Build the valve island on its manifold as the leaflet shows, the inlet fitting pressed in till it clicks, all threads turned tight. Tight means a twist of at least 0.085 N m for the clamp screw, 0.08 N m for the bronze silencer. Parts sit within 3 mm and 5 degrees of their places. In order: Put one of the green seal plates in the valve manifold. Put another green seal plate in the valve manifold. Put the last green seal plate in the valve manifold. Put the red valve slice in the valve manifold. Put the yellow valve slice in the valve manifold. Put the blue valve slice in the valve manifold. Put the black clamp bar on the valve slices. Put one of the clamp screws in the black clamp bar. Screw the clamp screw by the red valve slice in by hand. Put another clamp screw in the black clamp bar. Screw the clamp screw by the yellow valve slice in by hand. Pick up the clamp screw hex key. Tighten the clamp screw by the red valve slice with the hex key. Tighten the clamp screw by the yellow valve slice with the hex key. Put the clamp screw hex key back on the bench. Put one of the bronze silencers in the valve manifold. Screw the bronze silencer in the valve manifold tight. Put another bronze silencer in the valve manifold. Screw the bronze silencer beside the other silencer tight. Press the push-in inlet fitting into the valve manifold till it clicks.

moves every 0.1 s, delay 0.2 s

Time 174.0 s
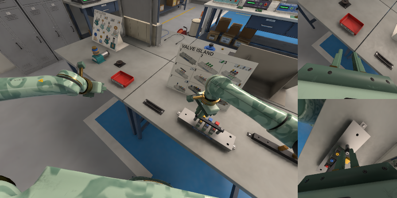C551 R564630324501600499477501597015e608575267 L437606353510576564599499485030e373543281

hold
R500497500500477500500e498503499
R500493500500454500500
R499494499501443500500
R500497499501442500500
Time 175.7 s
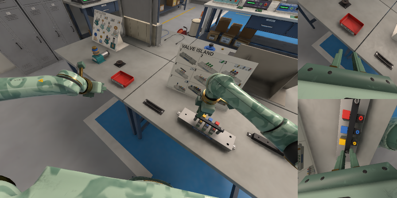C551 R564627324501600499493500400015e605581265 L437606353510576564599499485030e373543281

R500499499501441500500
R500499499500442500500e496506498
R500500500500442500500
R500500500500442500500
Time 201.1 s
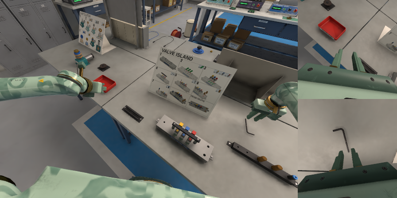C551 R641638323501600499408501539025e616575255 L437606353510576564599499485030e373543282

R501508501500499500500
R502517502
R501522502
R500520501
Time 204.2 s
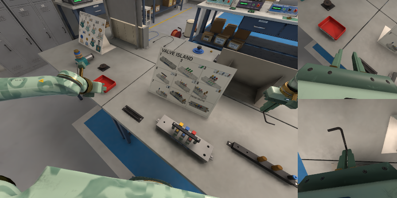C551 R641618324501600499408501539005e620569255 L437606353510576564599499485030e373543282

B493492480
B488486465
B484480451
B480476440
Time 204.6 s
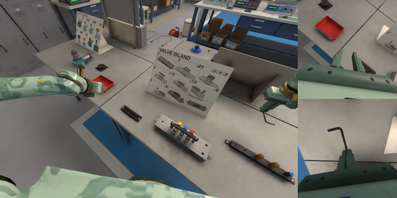C551 R642618323501600499408502538005e622569251 L437607353510577564599499485030e376543282

B477473432
B475471426
B474471424
B474471425
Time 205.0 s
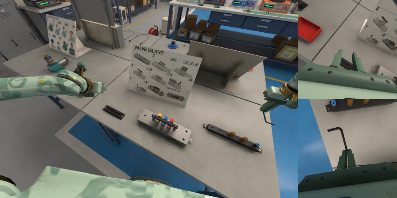C551 R641618324501600499408501539005e623569250 L437606353510576564599499485030e376543283

B476472430
B479476439
B483480450
B488485462
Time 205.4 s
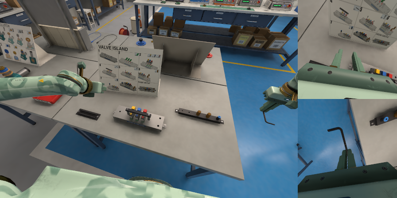C551 R641618324501600499408501539005e621569252 L436606353510576564599500485030e375543283

B493491477
hold
hold
hold
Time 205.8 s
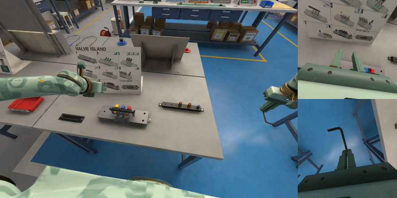C551 R641618324501600499408501538005e619569255 L436606353510576564599500485030e372543282

hold
hold
R483497501501499503500 L509500497493491495494
R464493504503498506500 L519501496486480488500
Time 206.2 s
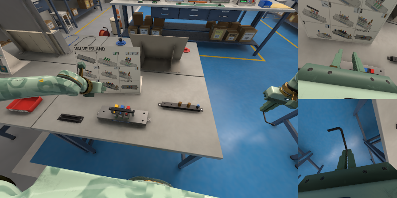C551 R641618324501600499408501538005e620569255 L437606353510576564599500485030e373543282

R448491506504497510500 L531500495481472480500
R439489506504496513500 L538499494480467475500
R434488506504495514500 L541498492482463472500
R431487507504495514500 L542497492484461472500
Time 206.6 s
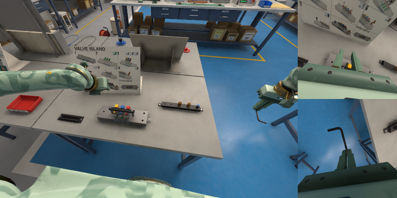C551 R622615326489599504407488535005e620571253 L448607351511587547594475524024e380543291

R431487507504496514500e491510505 L542496491485460474500e520500519
R432487507504496514500e488512508 L543495490484459477500
R432487506504495514500e486512510 L543494487481459478500
R432487506504495514500e484512512 L543493485478460479500
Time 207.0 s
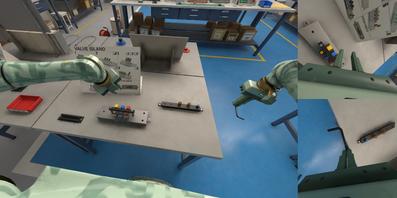C551 R594610329471595509409469528005e617575254 L466605347521591535551459576024e389543300

R430486506504496514500e481513513 L542491483476460479500
R430486506503496514500e478514515 L543489482475460479500
R432486506503495514500e475514516 L542487481475460481500
R433486506503495514500e472515516 L541486479475460484500
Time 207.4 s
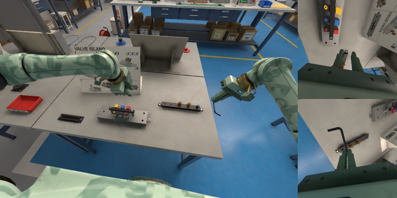C551 R569605332455588511414453521005e609580260 L481603342531593521496479598024e398543306

R435486506503496514500e470514516 L540485478473461488500
R438487505502496513500e469513515 L540483476469462489500
R452489504502497510500 L537481476466465488500
R466492502502498507500 L537480475465466486500
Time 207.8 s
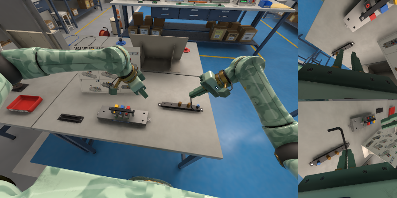C551 R541600335438578511424437513005e597586267 L498597333542590507443521579024e407541311

R482495501501499504500 L538481476468469483500
L539485479472472480500
L531496486482482485500
L521506493493492493500
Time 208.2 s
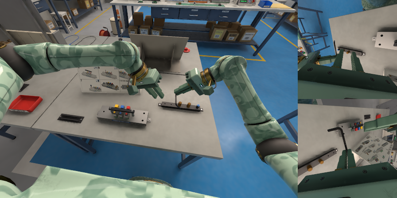C551 R529597336431572510429430510005e592587269 L516589322565575489427566520024e410543312

L511507497
hold
hold
L499500500500500499500
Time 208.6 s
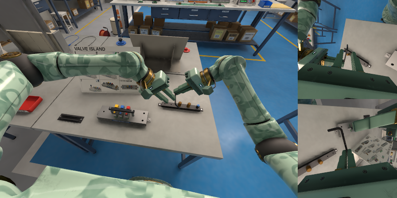C551 R529597336431572510429430510005e592587269 L522590320570571489430571510024e413547313

L500500500
hold
hold
hold
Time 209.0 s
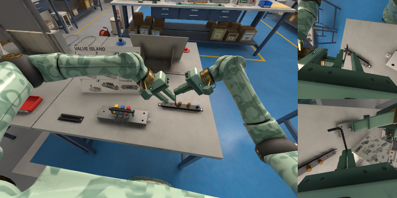C551 R529597336431572510429430510005e592587269 L522590320571570489431571510024e413547312

R500500499
R500500498 L501500499
hold
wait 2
L506505498
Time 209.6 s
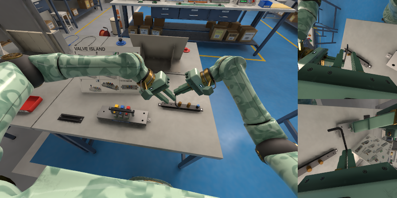C551 R529597336431572510429430510005e593587269 L522591320570570489431571510024e413547312

L512510496
L514512496
L512511498
L510510498
L508508498
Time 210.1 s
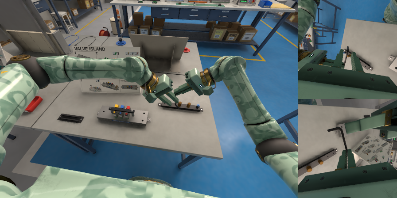C551 R529597336431572510429430510005e593587269 L527594319570570489431571510024e418550313

hold
L501501499
hold
L500500500500500500476
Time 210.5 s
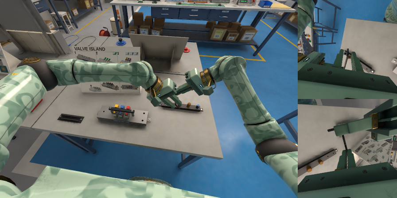C551 R529597336431572510429430510005e593587269 L529597318570570489431571510024e420551314

L500499500
hold
hold
hold
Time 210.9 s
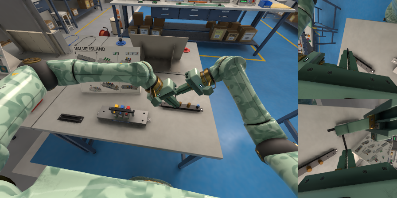C551 R529597335431572510429430510005e593587269 L529597319570570489431571510004e420551314

hold
R500500500500500500514
hold
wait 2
R506494498
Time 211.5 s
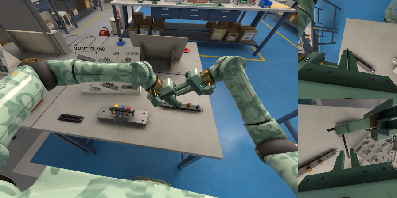C551 R529598336431572510429430510019e593587269 L529597319570570489431571510004e420551314

R516484497501500499500
R527483497505494493512
R536493497511482483500e516479507
R538506499518474475500e510484506
R537515502525469473500e506496499
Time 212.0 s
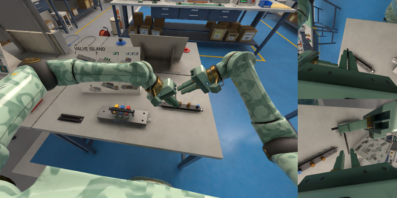C551 R537593335435576510424435502031e599581270 L529597319570570489431571510004e420551314

R535518503528466474500e502507492 L493502502500495503500e497491501
R534518502528463476500e500513487 L481507506501487508500
R534516501525460477500e500514485 L466512510500479514500
R533515499522459477500e501514485 L453516513498471520500
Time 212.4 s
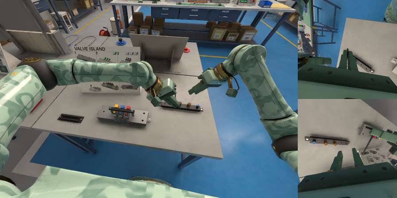C551 R553598335461591516419474448031e600583267 L527598319569572492428569506004e418548314

R533513499520458475500e501513485 L445519516496466523500
R533511498518459473500e502512484 L443519516494464523500
R533509497516458472500e503511482 L441519514490463523500
R531507496515458472500e505510480 L440519512487463522500
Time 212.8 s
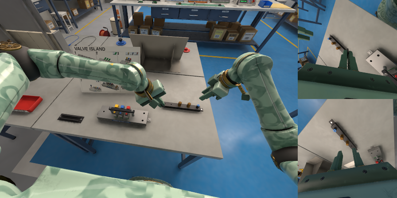C551 R566604335480594527462518409031e601588261 L508605325545588513417547471004e413539313

R529506495512457473500e508508478 L443519511485465519500
R528505493509456473500e511504478 L446519509484467517500
R527503492507456472500e514501478 L458518506486473512500
R526502491506457470500 L475517503491483507500
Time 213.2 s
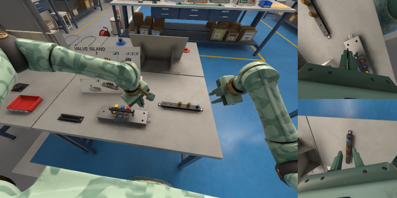C551 R579607334496593538531537413031e604591252 L485614330512599510435515426004e412533313

R524501491507459469500 L488513500495493504500
R522500492510462470500
R519499494512466474500 L499501499500500500500
R514498496512474481500
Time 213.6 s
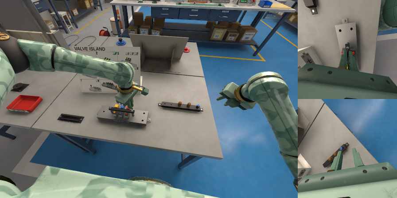C551 R590608330509587548587517453031e612589241 L475620331501600499451500413004e412535313

R508498497509483489500 L500500500
hold
R500500500501498499500
hold
